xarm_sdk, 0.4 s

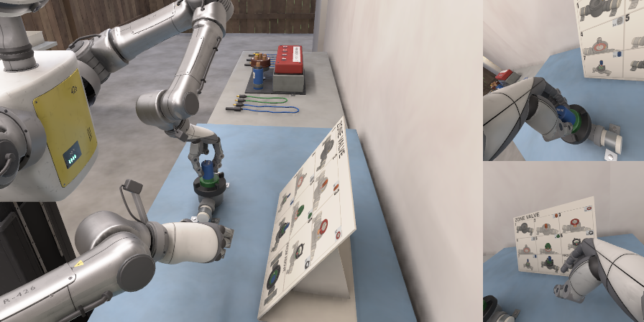R 474 -232 151, 13 75 -64, 99 -17 0, 16, tips 15 28 134, 17 74 135, 7 47 80, -11 44 71. L 431 53 118, 1 -2 -100, -74 -67 0, 24, tips 15 -30 134, 26 -70 135, 7 -71 135, -11 -46 60. Base. Camera 551 -757 637, -3 85 -52, 100 2 -2
right.set_servo_cartesian([473.8, -231.7, 151.5, 179.9, -49.9, 80.4])
right.set_gripper_position(134)
right.move_thumb(14.8, 27.7, 134.2)
right.move_index(16.8, 73.5, 135.5)
right.move_middle(7.1, 47.1, 80.0)
right.move_ring(-10.7, 43.5, 71.5)
left.set_servo_cartesian([430.8, 53.2, 118.4, 179.9, -1.2, -48.1])
left.set_gripper_position(196)
left.move_thumb(15.3, -30.4, 133.9)
left.move_index(25.9, -70.1, 135.5)
left.move_middle(6.9, -71.0, 135.2)
left.move_ring(-10.7, -46.2, 60.2)
base.move(0.0, 0.0, 0.0)

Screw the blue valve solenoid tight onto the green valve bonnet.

right.set_servo_cartesian([473.7, -231.3, 151.3, 179.9, -49.8, 80.4])
right.move_thumb(15.0, 28.3, 134.1)
right.move_index(16.7, 72.7, 135.5)
right.move_middle(7.1, 47.1, 79.8)
right.move_ring(-10.7, 43.5, 71.6)
left.set_servo_cartesian([429.5, 54.5, 118.4, 180.2, -1.3, -103.1])
left.set_gripper_position(75)
left.move_thumb(16.2, -50.2, 128.0)
left.move_index(24.5, -59.6, 132.5)
left.move_middle(6.4, -62.6, 132.1)
left.move_ring(-10.6, -45.9, 60.3)
base.move(0.0, 0.1, 0.0)
